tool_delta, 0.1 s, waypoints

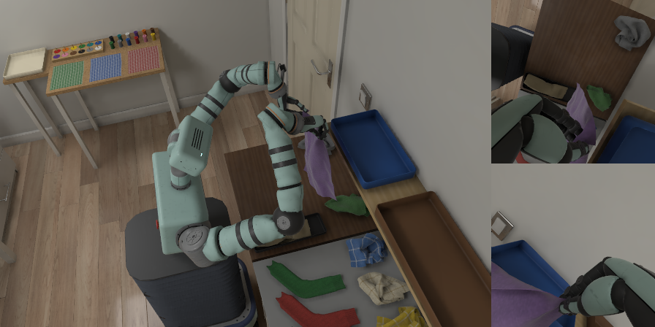R 149 928 877, 32 94 12, 92 -33 21, 0, tips 13 36 105, 19 42 106, 3 40 106. L 115 988 1046, 90 38 -19, 41 -91 10, 2, tips 12 -30 104, 18 -45 105, 5 -46 105. Base. Camera 2262, -7 76 64, 100 9 0

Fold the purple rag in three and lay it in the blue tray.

R506499501505500500500t502524489i497484492m501491495 L503495501501499500528t500513501i499483500m499486500 B500500500
